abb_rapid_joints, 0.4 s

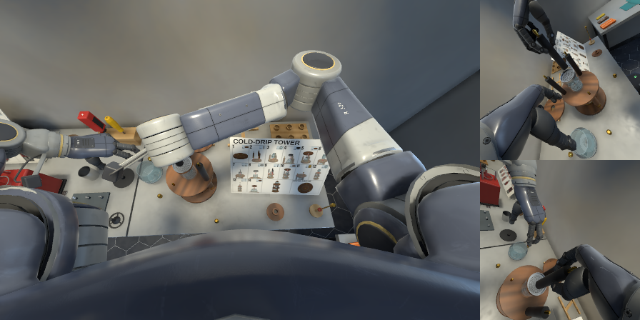R joints -13 82 -87 102 44 -87 78, 329 189 394, 5 3 -100, 81 58 5, 18, tips 16 30 124, 24 62 125, 6 63 125, -10 43 56, -22 42 51. L joints 101 77 -99 96 116 -74 -82, 332 370 313, 2 -5 -100, -33 94 -6, 88, tips 15 5 125, 23 -98 127, 6 -98 126, -10 -40 66, -21 -39 60. Torso joints 770. Base. Head -3 66. Camera 93 0 827, 41 -2 -91, -5 -100 0
T_ROB_R: MoveAbsJ [-13.3,82.3,-86.8,101.5,43.6,-86.5,78.1], vmax, fine, tool0;
T_ROB_R: g_MoveTo 17.8;
T_ROB_R: Set_thumb [15.7,29.8,124.3];
T_ROB_R: Set_index [23.9,62.4,125.2];
T_ROB_R: Set_middle [6.1,62.9,125.2];
T_ROB_R: Set_ring [-10.0,43.0,55.7];
T_ROB_R: Set_little [-22.0,42.1,50.6];
T_ROB_L: MoveAbsJ [101.3,77.1,-98.6,96.3,116.2,-74.1,-81.9], vmax, fine, tool0;
T_ROB_L: g_MoveTo 87.9;
T_ROB_L: Set_thumb [14.8,4.9,124.9];
T_ROB_L: Set_index [23.5,-98.0,126.7];
T_ROB_L: Set_middle [6.5,-98.1,125.6];
T_ROB_L: Set_ring [-9.8,-40.3,66.1];
T_ROB_L: Set_little [-21.1,-39.3,59.5];
Set_torso [769.6];
Set_base [0.0,0.0,0.0];
Set_head [-2.9,65.9];

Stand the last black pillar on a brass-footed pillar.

T_ROB_R: MoveAbsJ [-22.5,77.2,-90.8,91.9,38.7,-77.1,74.7], vmax, fine, tool0;
T_ROB_R: g_MoveTo 3.2;
T_ROB_R: Set_thumb [17.0,40.9,121.3];
T_ROB_R: Set_index [23.0,57.1,124.1];
T_ROB_R: Set_middle [6.0,57.5,123.3];
T_ROB_R: Set_ring [-10.4,42.4,55.9];
T_ROB_R: Set_little [-21.5,41.6,50.7];
T_ROB_L: MoveAbsJ [101.3,77.1,-98.7,96.4,116.1,-73.9,-81.8], vmax, fine, tool0;
T_ROB_L: Set_thumb [15.5,4.4,124.7];
T_ROB_L: Set_index [24.3,-101.1,124.9];
T_ROB_L: Set_middle [6.5,-98.3,125.6];
T_ROB_L: Set_ring [-9.9,-40.3,65.5];
T_ROB_L: Set_little [-20.8,-39.4,59.5];
Set_base [-0.1,-0.1,0.0];
